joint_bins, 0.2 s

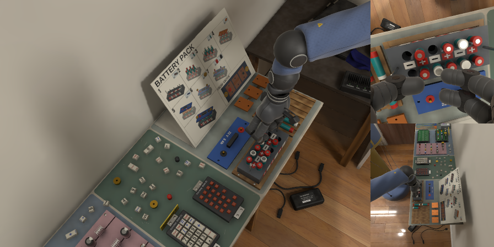R joints 96 31 -110 109 -67 1 63, 701 -80 109, -1 9 -100, -23 97 9, 20, tips 0 -22 158, 15 20 160, -15 20 160. Torso joints 773. Base. Camera 227 318 1092, 53 -15 -83, -40 -91 -9

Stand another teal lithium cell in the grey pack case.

130 140 127 126 129 135 102 33 128 128 128 128 128 128 128 128 128 128 128 128 128
